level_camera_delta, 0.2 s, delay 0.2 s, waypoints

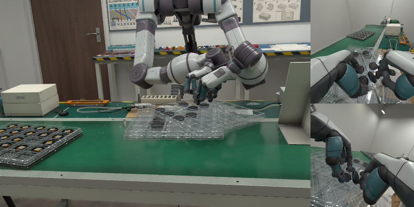R 155 377 1358, -17 89 -42, -83 -36 -43, 0, tips 30 54 100, 26 59 153, 8 54 93. L 187 363 1295, -23 88 41, 87 0 50, 24, tips 22 -27 153, 22 -91 154, 9 -54 91. Base. Camera 441, -2 27 96, 100 6 0

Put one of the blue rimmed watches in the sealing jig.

R500500500501499500500t500500500i500498499m500500500 L496488510504499503506t500504500i500497500m500500502 B501500500
